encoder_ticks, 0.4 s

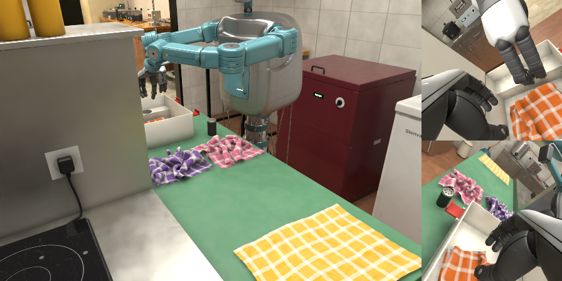R joints 82 41 -70 105 92 -67 -18, 471 -91 189, 0 0 -100, 22 98 0, 36, tips 15 21 124, 21 73 125, 4 72 125. L joints 93 16 -83 73 93 -58 -15, 560 -25 190, 0 0 -100, -35 94 0, 36, tips 15 -21 124, 21 -72 125, 4 -72 125. Torso joints 307. Base. Camera 1002 1228 601, -46 -78 -44, -85 52 -3
2977,2520,1251,3240,3094,1290,1843,36,15,21,124,21,73,125,4,72,125,3103,2228,1105,2880,3111,1383,1878,36,15,-21,124,21,-72,125,4,-72,125,307,0,0,2048

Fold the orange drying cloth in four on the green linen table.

2950,2497,1252,3177,3138,1276,1699,36,15,22,124,21,72,125,4,72,125,3071,2162,1119,2793,3137,1378,1754,36,15,-21,124,21,-72,125,4,-72,125,307,0,0,2048
